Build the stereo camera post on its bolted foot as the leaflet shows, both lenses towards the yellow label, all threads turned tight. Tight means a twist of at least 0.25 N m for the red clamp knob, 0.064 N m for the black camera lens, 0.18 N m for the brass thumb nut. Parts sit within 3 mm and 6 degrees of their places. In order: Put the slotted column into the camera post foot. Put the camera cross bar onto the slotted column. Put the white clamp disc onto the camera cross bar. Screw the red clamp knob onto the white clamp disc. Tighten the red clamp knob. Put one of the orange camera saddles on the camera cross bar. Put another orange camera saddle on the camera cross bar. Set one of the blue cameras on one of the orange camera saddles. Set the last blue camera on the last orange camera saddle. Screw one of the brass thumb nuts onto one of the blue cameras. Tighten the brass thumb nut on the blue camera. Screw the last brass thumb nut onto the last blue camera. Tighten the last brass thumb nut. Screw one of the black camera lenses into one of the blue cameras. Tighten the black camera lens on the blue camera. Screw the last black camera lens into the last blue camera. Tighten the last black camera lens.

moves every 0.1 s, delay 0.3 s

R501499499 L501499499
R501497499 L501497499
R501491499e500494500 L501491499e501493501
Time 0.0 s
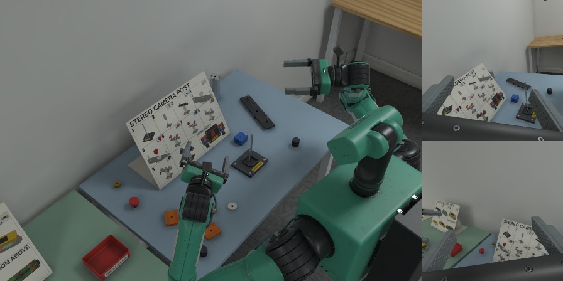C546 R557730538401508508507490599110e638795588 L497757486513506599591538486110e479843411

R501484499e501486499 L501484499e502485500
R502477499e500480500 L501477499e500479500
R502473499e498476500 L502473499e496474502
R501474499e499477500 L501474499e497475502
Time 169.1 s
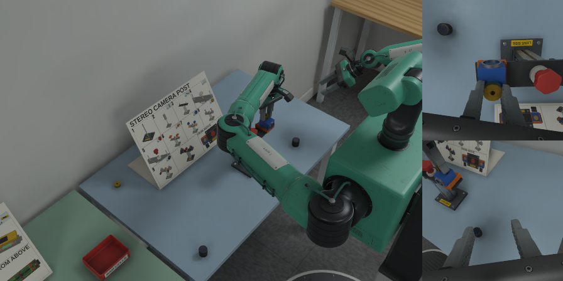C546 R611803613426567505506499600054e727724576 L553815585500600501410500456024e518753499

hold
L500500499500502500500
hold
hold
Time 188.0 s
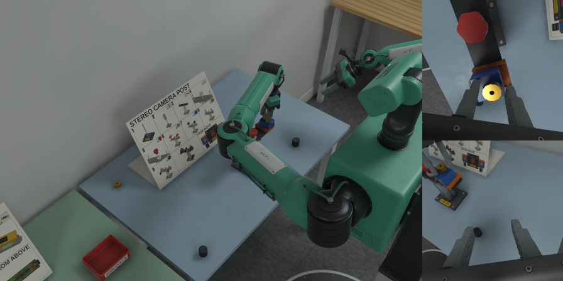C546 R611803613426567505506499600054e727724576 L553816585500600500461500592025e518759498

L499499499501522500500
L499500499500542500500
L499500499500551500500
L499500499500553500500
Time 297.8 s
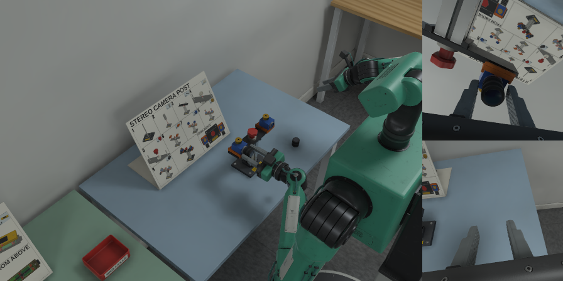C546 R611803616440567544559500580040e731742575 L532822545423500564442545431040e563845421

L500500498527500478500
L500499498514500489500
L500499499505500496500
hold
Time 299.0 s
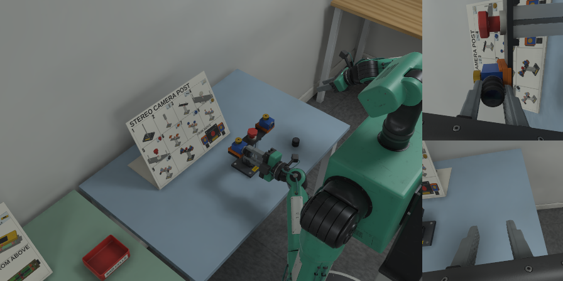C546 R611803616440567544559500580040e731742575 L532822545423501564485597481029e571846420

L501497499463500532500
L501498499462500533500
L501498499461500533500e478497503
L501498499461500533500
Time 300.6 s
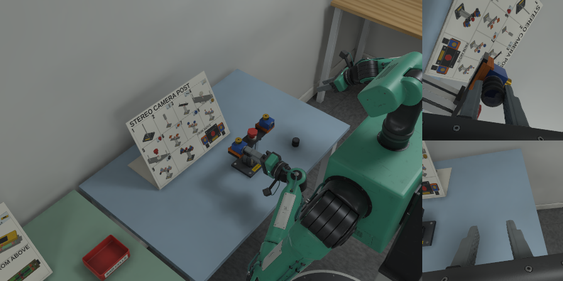C546 R611803616440567544559500580040e732742574 L532822546423500564491401490029e538839426

L501499498461500533500
L501499498461500533500e480488510
L501499498461500532500
L501499498461500532500
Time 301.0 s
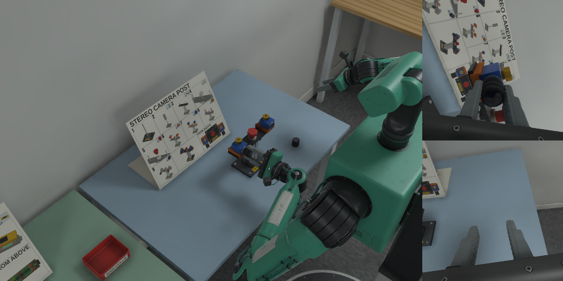C546 R611803616440567544559500580040e732742574 L532822546423500564539420546029e529835430

L501499498461501532500e480486512
L501499498461501533500
L501499498462500533500
L501499498465500530500e483484514
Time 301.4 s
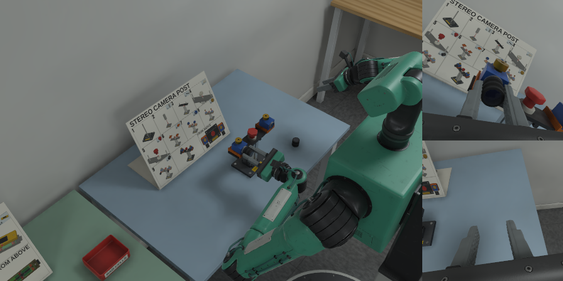C546 R611803616440567544559500580040e732742574 L532822546423500564564485576029e521829435

L501499498477501519500
hold
hold
hold
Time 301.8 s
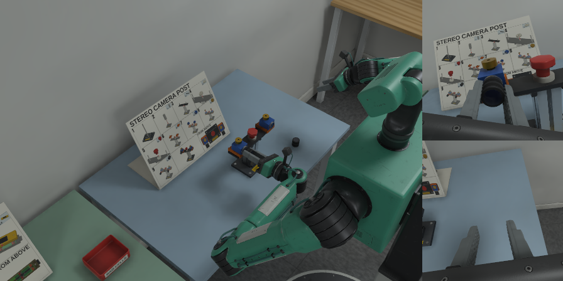C546 R611803616440567544559500580040e732742574 L532822546423500564554553565029e514823440

L501499498500500500511
hold
hold
hold
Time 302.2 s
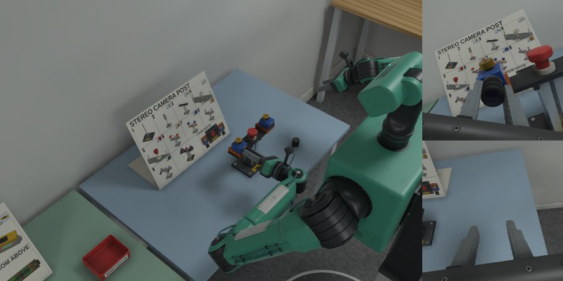C546 R611803616440567544559500580040e732742574 L532822546423500564553557563030e514822440

L500499499508500493500
L500499499522500481500
L500499499532500473500
L500499498535500471500e516514489
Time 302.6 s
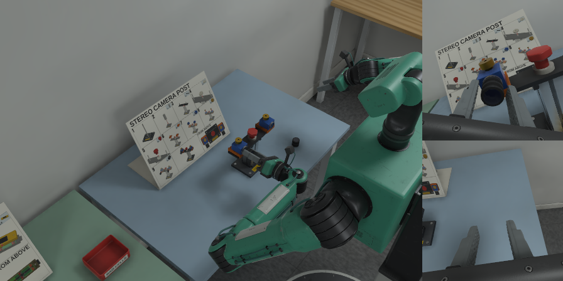C546 R611803616440567544559500580040e732742574 L532822545423500564555552565040e514823439

L500499498536500470500
L500499499535500471500
L500499499528500476500e514509494
L500499499517500485500
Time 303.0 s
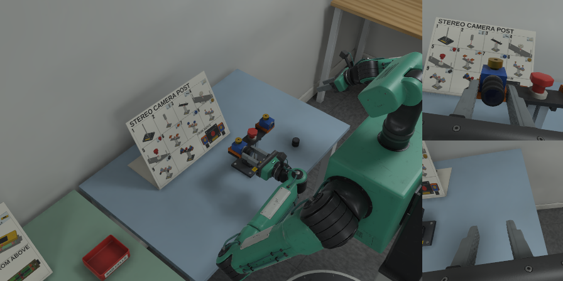C546 R611803616440567544559500580040e732742574 L532822545424500565564487576040e521830434

L500499499508500494500
hold
L500499498
L500499498500500500477
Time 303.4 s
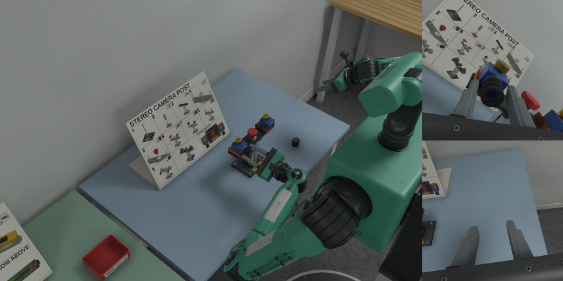C546 R611803616440567544559500580040e732742574 L532822546424500565556451566040e526832431

hold
hold
hold
L500499499498500501500
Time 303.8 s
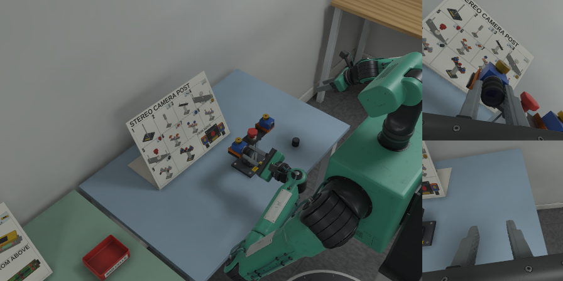C546 R611803616440567544559500580040e732742574 L532822546424500565556451566029e526832431

L500499499488500510500
L500499499478500519500
L500499498473500523500e486489510
L500499498472500524500
L500500499473500523500
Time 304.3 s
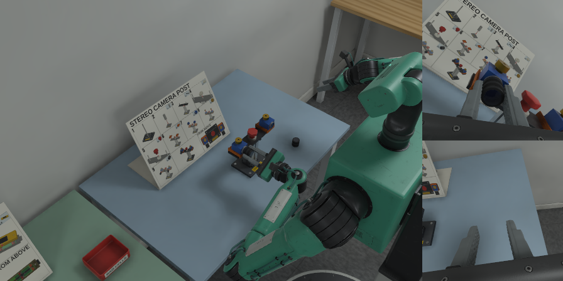C546 R611803616440567544559500580040e732742574 L532822546424500565561465572029e524831433

L500500499476500520500
L500499499486500512500
L500499499495500504500
hold
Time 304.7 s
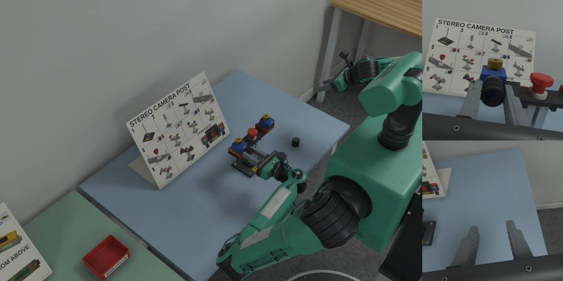C546 R611803616440567544559500580040e732742574 L532822546424500565564517575030e518827436

hold
R496501495500499497508 L500499499500500501515
R491505491498499494500 L500500499
R484511486496498490500
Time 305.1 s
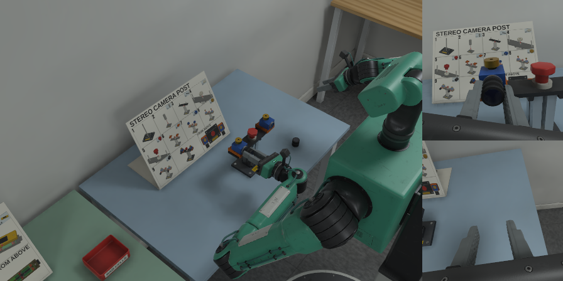C546 R611803616440567544559500580040e732742574 L532822545424500564562528573029e518826437

R480517482495496487500 L501499498
R480523480494495485500 L504499495
R481527480493495485500 L508499491
R483531481493495485500 L513497485e501502497
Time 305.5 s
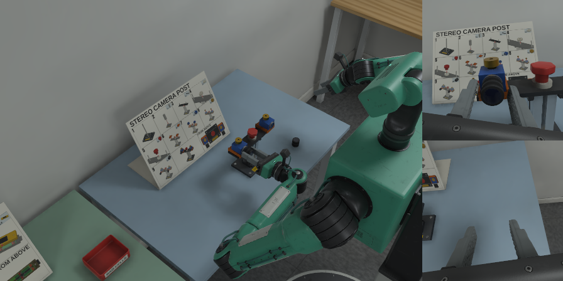C546 R606807612447575540557497582048e723745584 L532822546424500564562528573044e518826437

R485533483493495485500 L513494480
R486534484492495485500 L504488477
R488534485492495485500 L492483474
R490535486492494485500 L481480472
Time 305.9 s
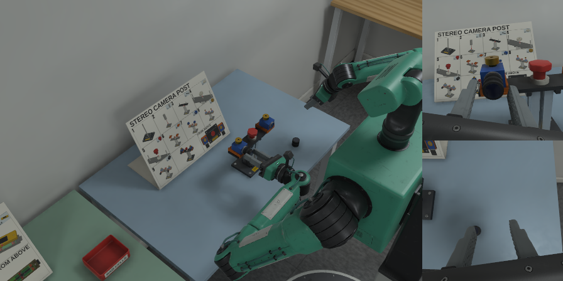C546 R598821604464589527549493587048e706752596 L536821541424500565562528573044e518827434

R492536487492494486500e460515513 L474480470
R493535489492494487500e462512511 L470481468
R495533490492495488500 L468483465
R497524493494496491500 L467485465
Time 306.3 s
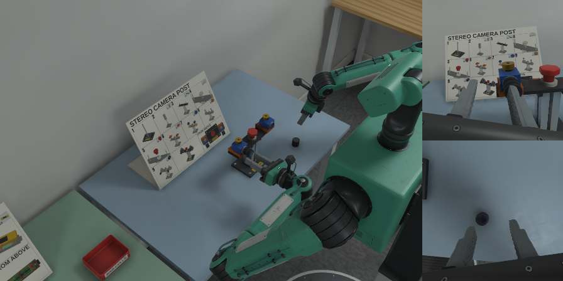C546 R593837599484598513540495591048e688759603 L531814530424500565562528573044e511824424

R500516495496497494500 L467486464e477472457
R501507497498499497500 L467487463
R500501498 L466488463
L466490464
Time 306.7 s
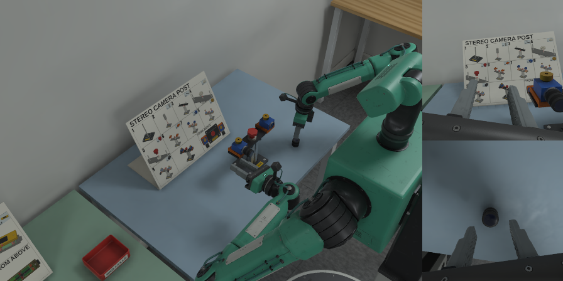C546 R591850596499600501533499594048e677763606 L517807515424500565562528573044e500813405

L466491463
L466491464
L466492463e496453453
L466493463
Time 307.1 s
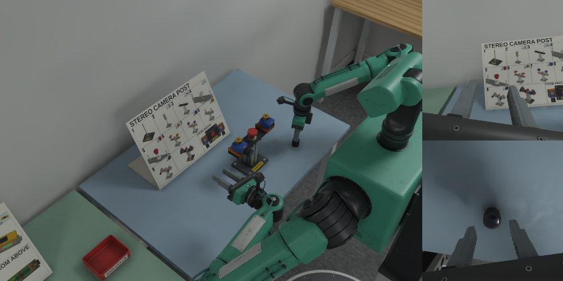C546 R591851595501600500532499595048e677764606 L502802499424500565562528573044e494798383

L466494464
L466495464
L466495464
L467496464
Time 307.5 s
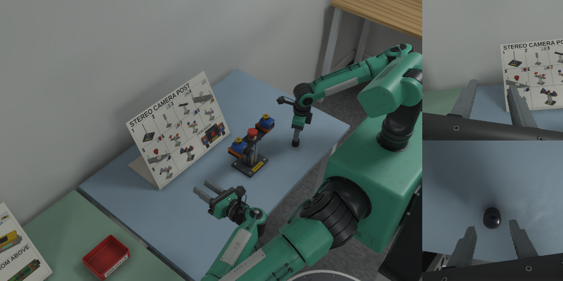C546 R591851595501600500532499595048e677764606 L486799484424499565562528573044e494777362

L471497468
L478498476
L486499484
L493499492
